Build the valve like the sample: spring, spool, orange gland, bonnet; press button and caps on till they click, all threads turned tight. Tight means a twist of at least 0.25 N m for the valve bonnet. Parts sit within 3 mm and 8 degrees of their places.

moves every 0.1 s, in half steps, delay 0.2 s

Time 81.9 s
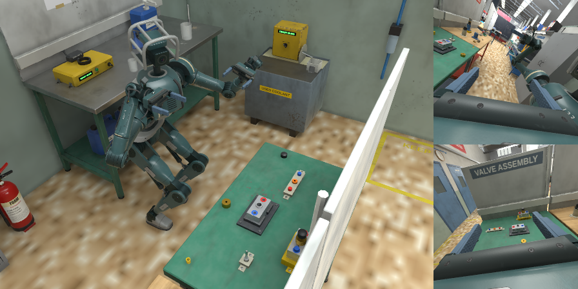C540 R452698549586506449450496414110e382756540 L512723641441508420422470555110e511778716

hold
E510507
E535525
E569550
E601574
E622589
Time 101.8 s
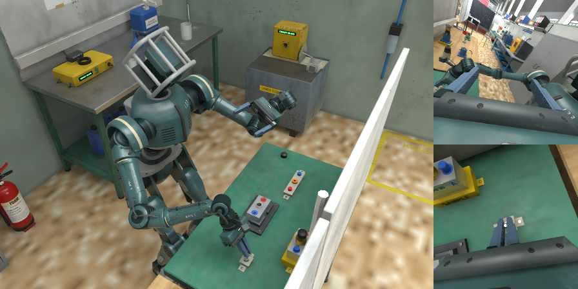C540 R518778430542585469440500420007e424755455 L517693508419508442442470576110e539748580

R503470510500498500500
R507470524500496500500
R515470547500490500500
R523468573500484500500
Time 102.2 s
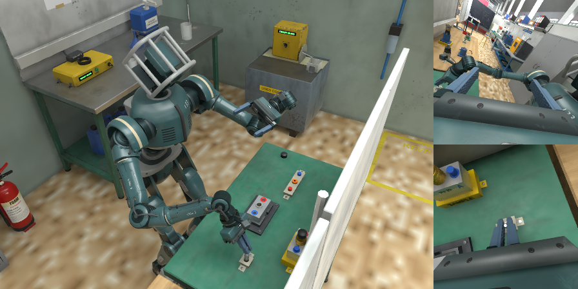C540 R519773432542585470441500419007e426754455 L517693508419508442442470576110e539748580

R529468590500480500500e533502515
R532468600500480500500
R532468602500480500500
R532468602500478500500
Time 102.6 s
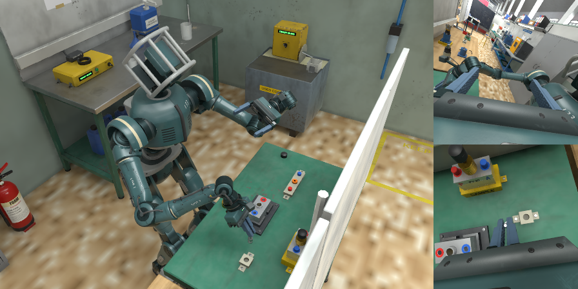C540 R523767447545585474451500413007e430753456 L517693508419508442442470576110e539748580

R532470602500478500500
R532472602500478500500
R528476597500480500500
R525482588502482499500
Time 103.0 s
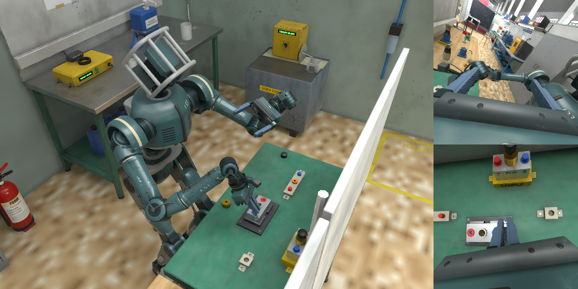C540 R530760471549585482466500406007e441751462 L517693508419508442443470576110e539748580

R518496561502488499500
R510506536500492500500e516508518
R504512514
R500512504
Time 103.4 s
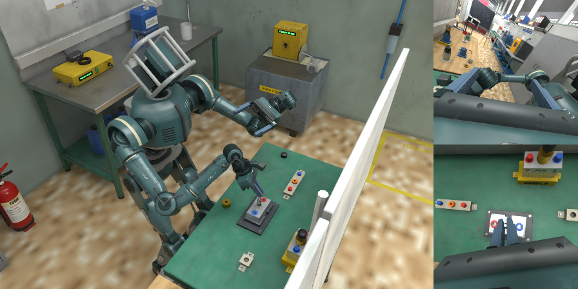C540 R534759484551585487475500403007e447751466 L517693508419508442443470576110e539748580

hold
R500502500
hold
hold
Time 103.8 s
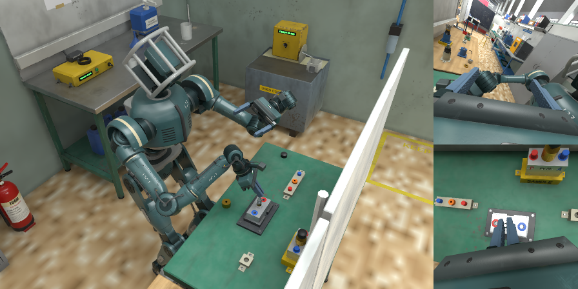C540 R534760485551585487476500403007e447752467 L517693508419508442442470576110e539748580

hold
R500506500
R501512502
R501520502
R500526500
R500532500
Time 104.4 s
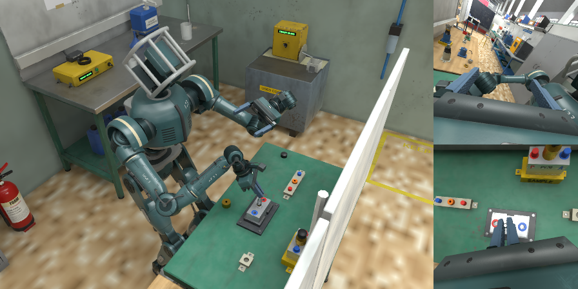C540 R535763485551585487476500403007e447753467 L517693508419508442442470576110e539748580

R500536500
R500530500
R498522501
R500512500
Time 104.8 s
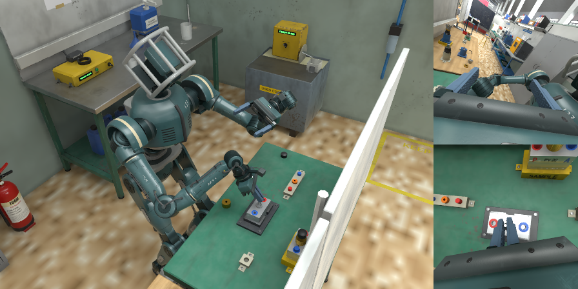C540 R535769485551585487476500403007e445755468 L517693508419508442442470576110e539748580

hold
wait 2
R500504500501500502512
hold
hold
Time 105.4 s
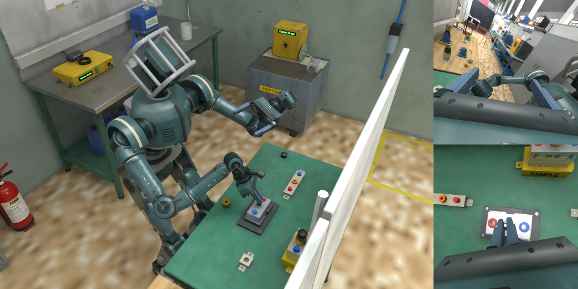C540 R535770485551585487476500403007e444757468 L517693508419508442442470576110e539748580

hold
hold
hold
hold
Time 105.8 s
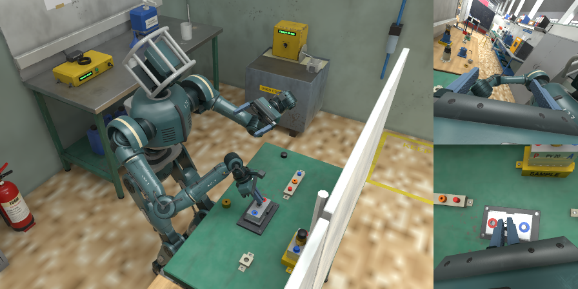C540 R535771485550585487476500403012e444757468 L517693508419508442442470576110e539748580

hold
R500492500
R500480500
R499462498
R499446498
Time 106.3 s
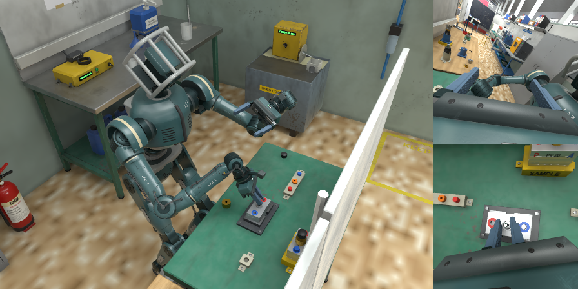C540 R535770485550586488476500403019e444757468 L517693508419508442442470576110e539748580

R486442488500504500500 L502502499502498499460
R463450466500512500500 L502508496504496500460
R439466446501518502500e460482457 L505518492511492498460
R424478432501522502500e442486451 L512532488519488496460
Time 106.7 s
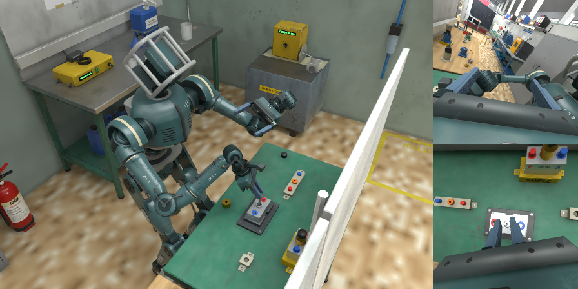C540 R531758482550585486472500404019e445751465 L518694508420509441441469575100e539748581

R414490423501524502500e425484445 L517540485524484493460
R411498423501524502500e414484447 L518546484528480492465
R411502423501524502500 L518550484531478493500
R412502424501524502500 L522550487531478493500
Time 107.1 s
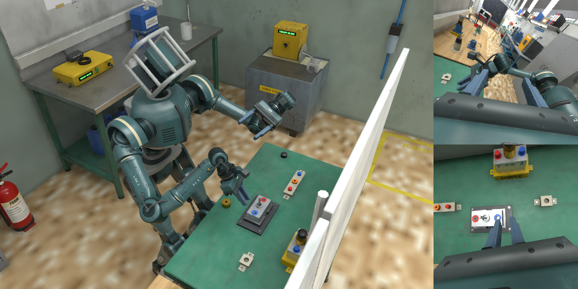C540 R514755467546586478457500410019e430748454 L520702505427522435433461562064e541747585

R416506427501524502500 L525554487530478491500
R421508431501522502500 L528560485530476491500
R436510445501518502500 L532564488528474492500
R459512464499512503500 L537566492526474493500
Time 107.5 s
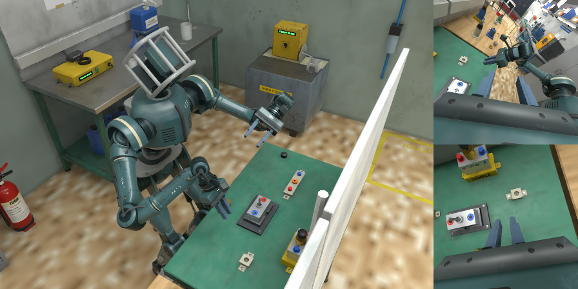C540 R496756452542586471443501418019e412748448 L525713502440540431422453541047e543745589

R480510482 L537566496526474493500
R493506492500502500500 L539564500528474492500
L543562505527472491500
L545560508524472490500
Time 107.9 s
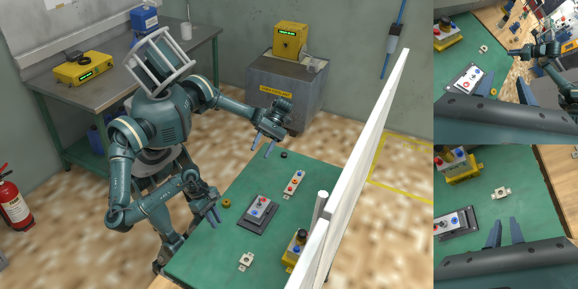C540 R491758447539587469438500421019e406747447 L533727501456556430414452516047e544745594

L545558513523470491500e501504521
R501500502 L544556515523470491500
L545554517523470491500
L547554520522470489500
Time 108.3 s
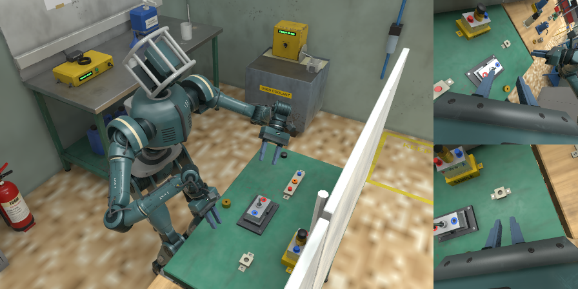C540 R491758447540586469438500422019e406747447 L542739503474570434410457489047e545745599

L549552524520470490500
L550550528519468489500
L551548530518468487500
L551546534518468487500
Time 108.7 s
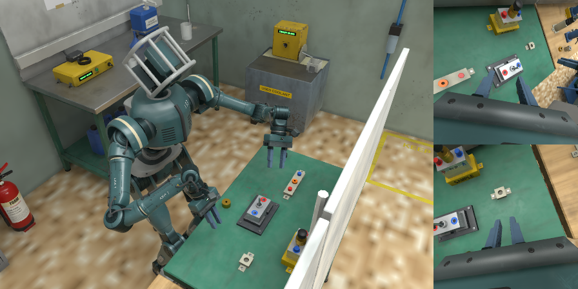C540 R491758447540587469438500421019e406747447 L552750508494581441413467464047e545745603

L552546539518468487500
L554546542515468486500
L556546546514468485500
L558544554514468485500
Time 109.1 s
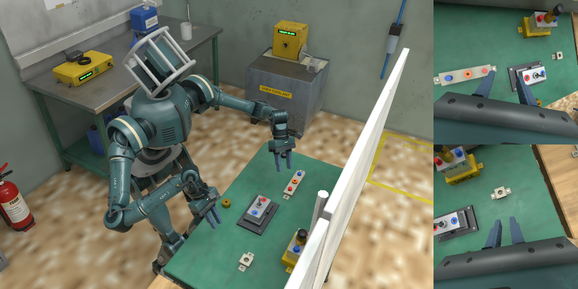C540 R491758447540587469438500421019e406747447 L562758515512586451420480444047e546745607

L555546553513470483500
L548552548511470484500
L535554535509476488500
L520548518505486492500
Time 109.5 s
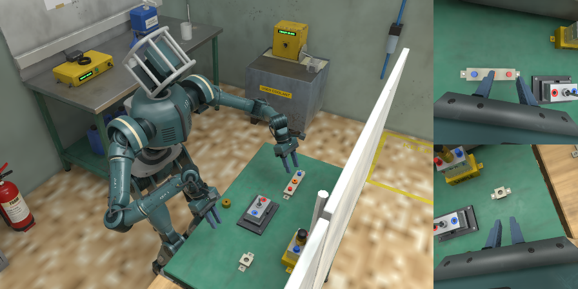C540 R491758447540586469438500421019e406747447 L575769526534588466435496424047e545746615

L509538506502494496500
L501524502
L500512500
hold
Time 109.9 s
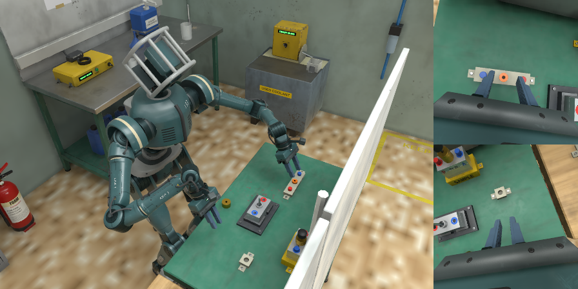C540 R491758447540587469438500421019e406747447 L577777529539587470440500420047e543749617

hold
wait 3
L503508498500500500490
L507518496
L507536496
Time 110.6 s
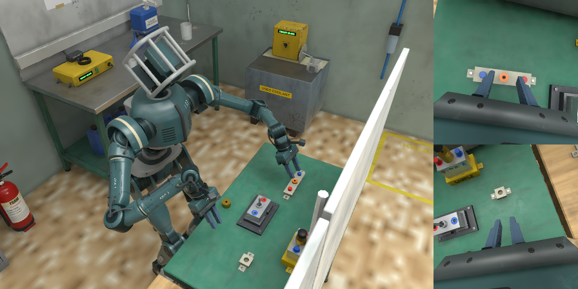C540 R491758447540586469438500421019e406747447 L577778529539587470440500420047e543749617

L507546496
L502542496
L501528497
L500514500
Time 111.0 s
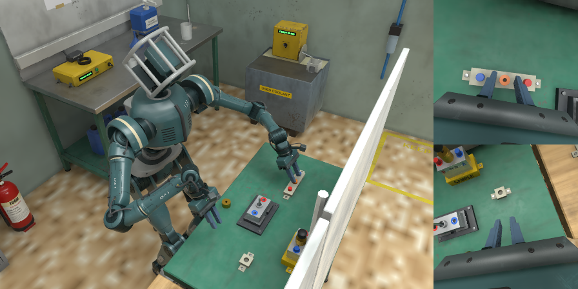C540 R491758447540587469438500421019e406747447 L579786528539587470440500420037e542752616

hold
L500500500
L500500500500500500463
hold
hold
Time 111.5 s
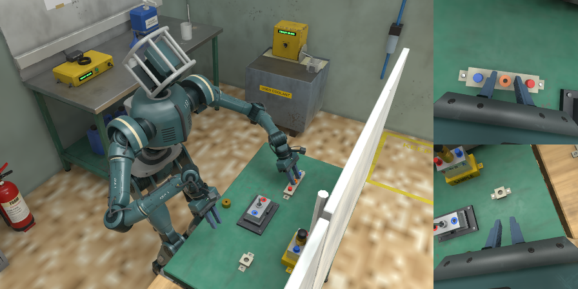C540 R491758447540586469438500421019e406747447 L579788528539587470440500420037e541752617

hold
hold
hold
L500488500
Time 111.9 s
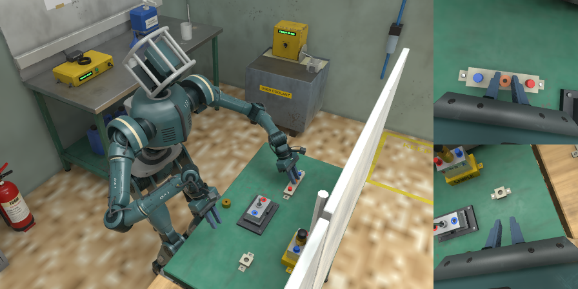C540 R491758447540586469438500421019e406747447 L579788528539587470440500420024e541752617

L496472498
L486450485500506500500
L470436469500512500500
L451434450500518500500
L436442436500520500500
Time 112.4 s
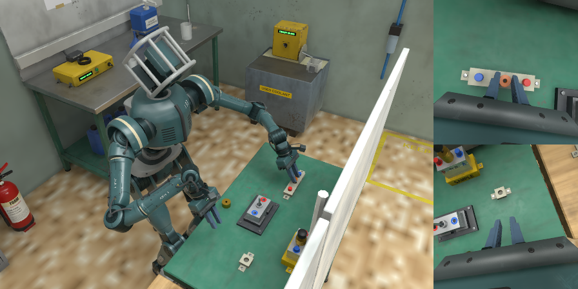C540 R491758447540586469438500421019e406747447 L577781526538587469437500422024e543750614

L426452428500522500500
L424458424500524500500
L423462423500524500500
L422464421500522500500
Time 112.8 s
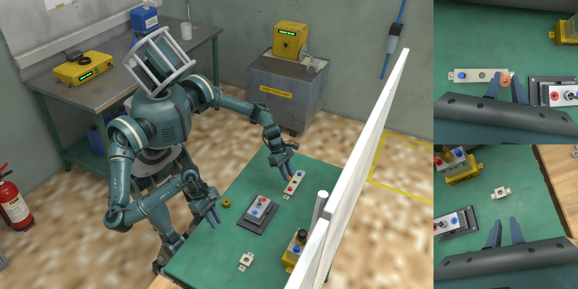C540 R491758447539587469438500421019e406747447 L563769513534587464427500432024e544747601

L420466422500522500500
L424468424500522500500
L427474430500522500500
L435480434498520501500
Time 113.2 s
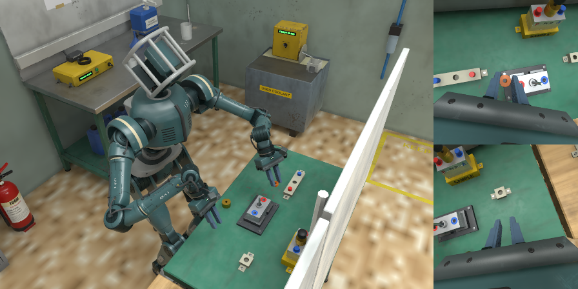C540 R491758447539587469438500422019e406747447 L549763498528587460418500443024e543745589

L450494453498514501500e481500453
L471504471498508501500
L487510487
L497510495
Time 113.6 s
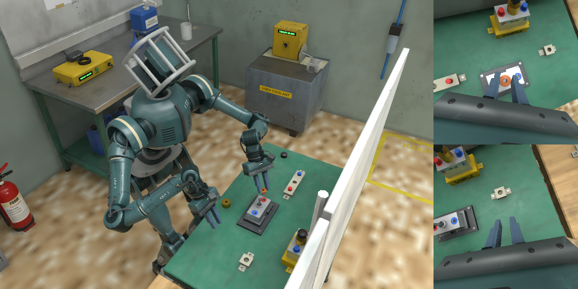C540 R491758447539587469438500422019e406748447 L535759485522587456411500455024e539743575

L500508500
hold
hold
hold
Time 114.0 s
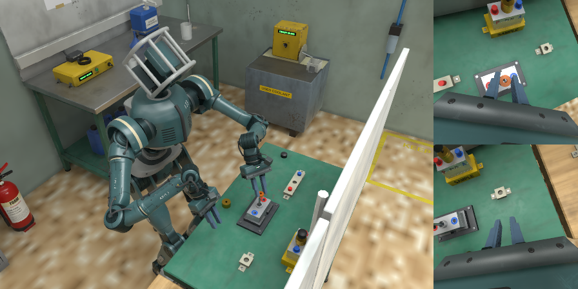C540 R491758447540586469438500421019e406748447 L534761484522587455410500456024e538744575

L500500500502500499500
hold
hold
hold
L499506503
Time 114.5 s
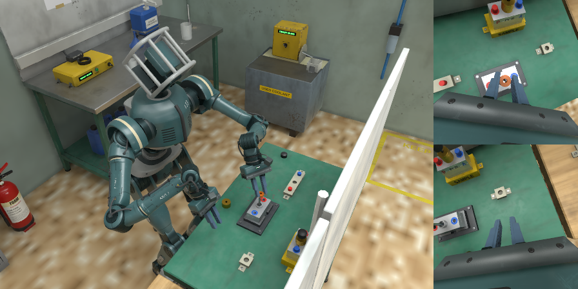C540 R491758447540587469438500421019e406748447 L534761484522587456410500456024e538744575

L496512505
L496514505
L498514504
L499518503
L500524500
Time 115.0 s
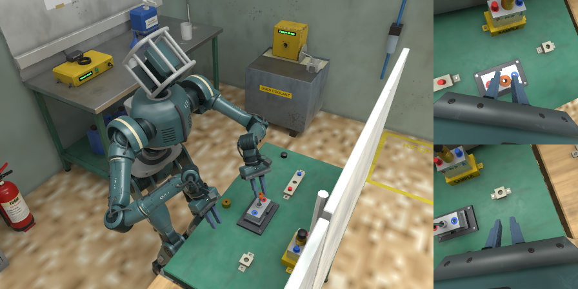C540 R491758447540587469438500421019e406748447 L534763484522587456410500456024e538745576

L500530500
L500534500
L500536500
L500536500
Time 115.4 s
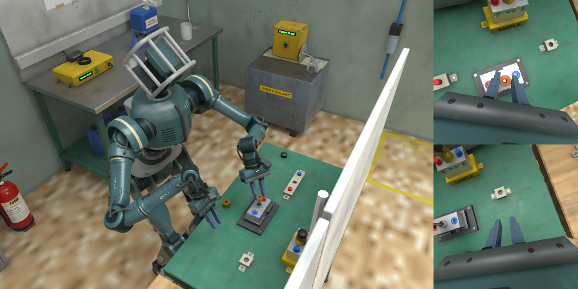C540 R491758447540587469438500421019e406748447 L534768485522587456410500456024e538748577

L500532500
L502522499
hold
L500506500
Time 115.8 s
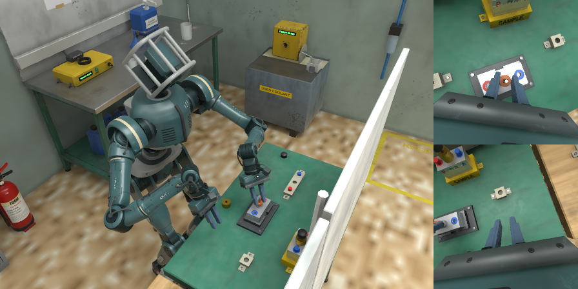C540 R491758447540587469438500421019e406748447 L534775485522587456410500456024e537750578

hold
hold
L500506500500500500511
hold
L500502500
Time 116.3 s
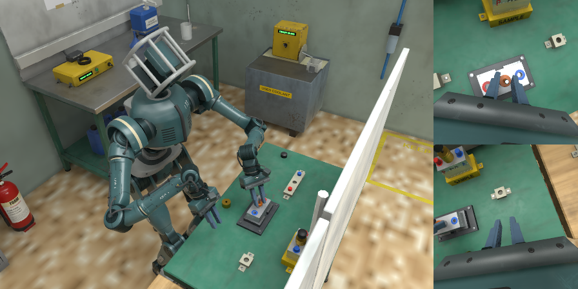C540 R491758447540586469438500421019e406748447 L534776485522587456410500456028e537751579

hold
L500492500
L500480500
L487464506507500503525
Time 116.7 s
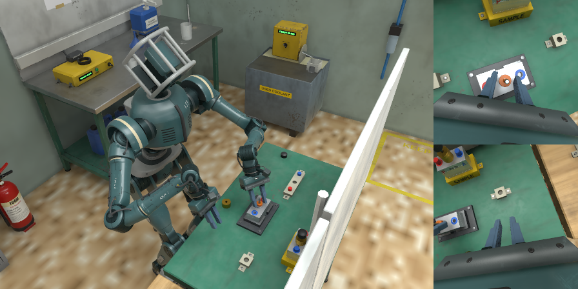C540 R491758447540587469438500421019e406748447 L534776485522587456410500456035e537751579

L465450516517500509500
L438452526524500513500
L410470536531500516500e496458458
L395494543534500517500e499450463
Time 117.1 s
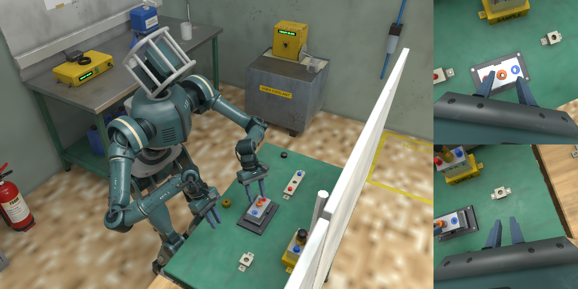C540 R491758447540586469438500421019e406748447 L527767488517592464410500456054e537746574

L392516546535500516500e499450468
L408542541534500517500e498458473
L430564531533500515500e495474480
L459570520524500513500e492496486
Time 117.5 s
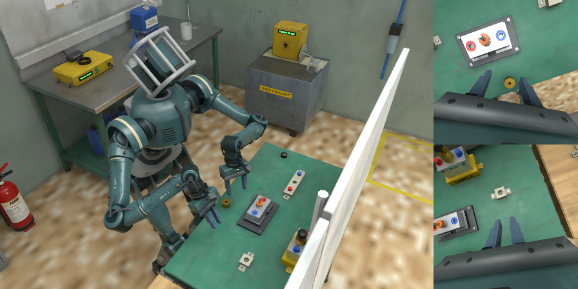C540 R491758447540587469438500421019e406748447 L506769497507599487410500456060e537736567

R500500500 L478564511515500510500
L493548504
L498528501
L502512499500500500500
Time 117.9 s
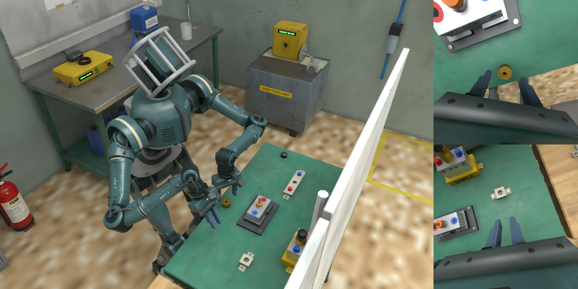C540 R491758447540587469438500421019e406747447 L500782499500600500410500456060e535738565

L502504499
hold
hold
hold
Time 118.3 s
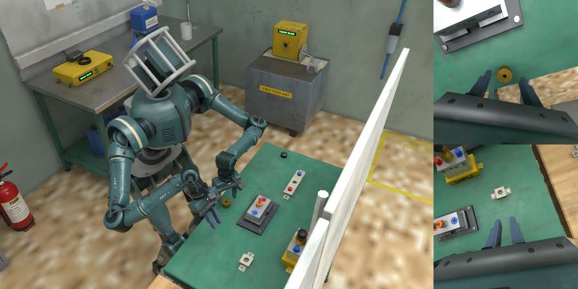C540 R491758447540586469438500421019e406747447 L501784499500600500410500456060e535738565

hold
L499508503500500500490
L500516507
L498530508
L497538507
L498536504
L499524503
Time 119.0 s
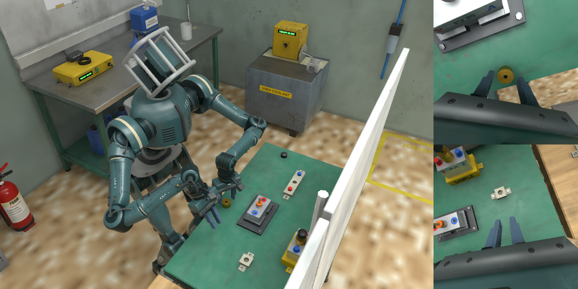C540 R491758447540586469438500421019e406747447 L500787500500600500410500456050e535740567

L500512500
L500504500
hold
L500500500500500500460
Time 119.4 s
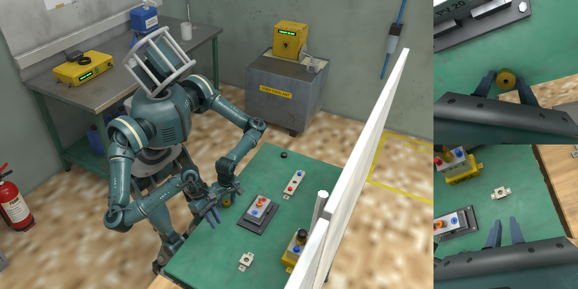C540 R491758447540586469438500421019e406747447 L500792501500600500410500456050e535743568

L500500500500500500460
L500500500500500500460
L500500500500500500462
hold
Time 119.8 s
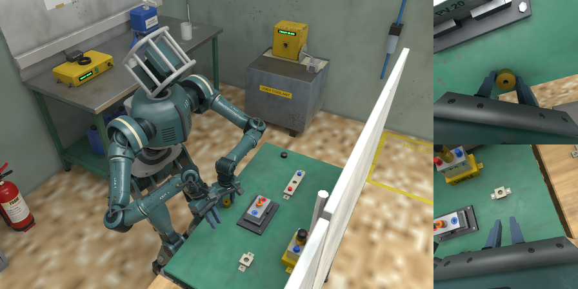C540 R491758447540586469438500421019e406747447 L500793501500600500410500456037e535743568

hold
L500488500
L500476500500496500500
L503456498500478500500
L508444498500454500500
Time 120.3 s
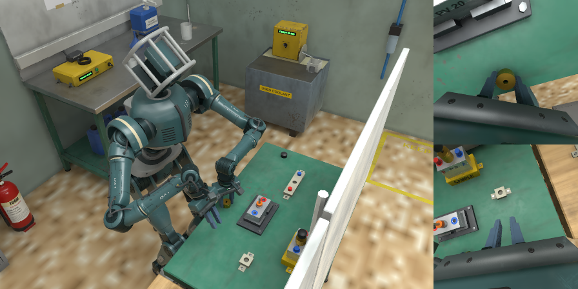C540 R491758447540587469438500421019e406747447 L500792501500600500410500456037e535743567

L515436493500430500500e509462492
L520438490500414500500e512450493
L531440486501406502500e513438494
L539446483501404502500
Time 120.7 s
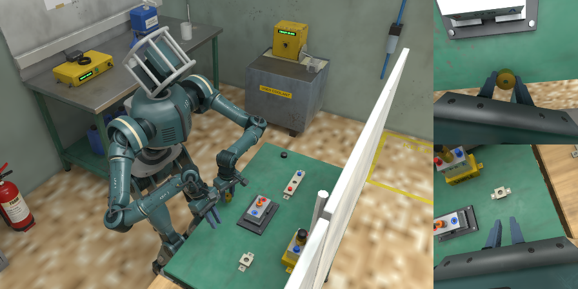C540 R491758447540587469438500421019e406747447 L502781500500600500427500431036e536738566

L548454478500404500500
L551462476500404500500e502468496
L555468476500404500500e503462498
L560472475500404500500e501468497
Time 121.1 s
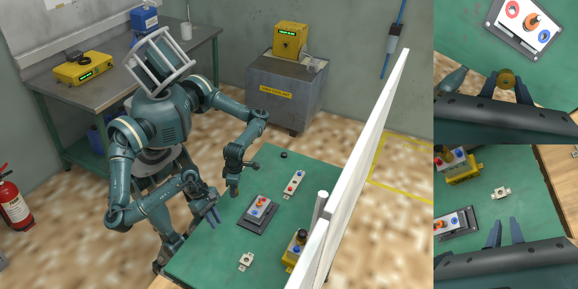C540 R491758447540586469438500421019e406747447 L511770496500600500495500400036e538726565

L561478473500404500500e496478493
L560480471500406500500
L554484474500412500500
L550486479500422500500
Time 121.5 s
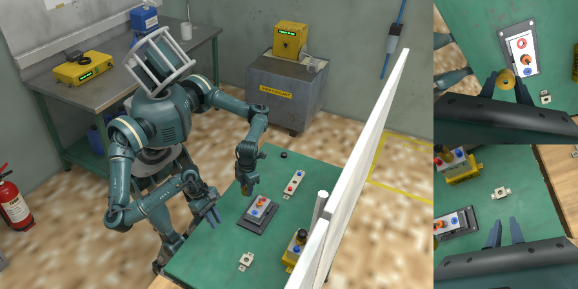C540 R491758447540586469438500421019e406747447 L522764491500600500553500415036e537722564

L536498485500444500500
L523510491499468498500
L511514496499486498500
L503512498
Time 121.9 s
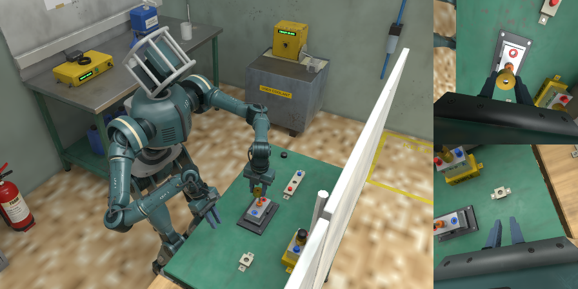C540 R491758447539587469438500421019e406747447 L532763487500600500591500458036e535720561

hold
hold
hold
hold
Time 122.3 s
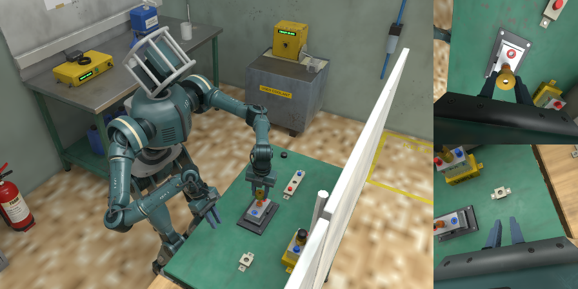C540 R491758447540586469438500421019e406747447 L533765486500600500592500461036e535720561

hold
L500506500501500502500
L501514502
L501520502
L500522500
L500524500
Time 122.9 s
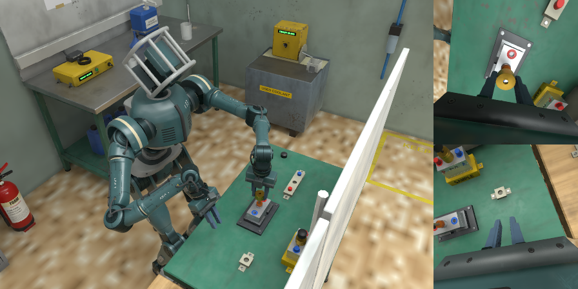C540 R491758447540587469438500421019e406747447 L533767486500600501592501461036e535722561

L500528500
L500530500
L500530500
L500526500
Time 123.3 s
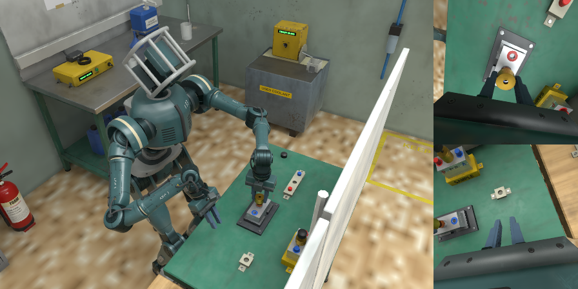C540 R491758447540587469438500421019e406747447 L533772486500600501592501461036e535725561

L500518500
L500510500
hold
hold
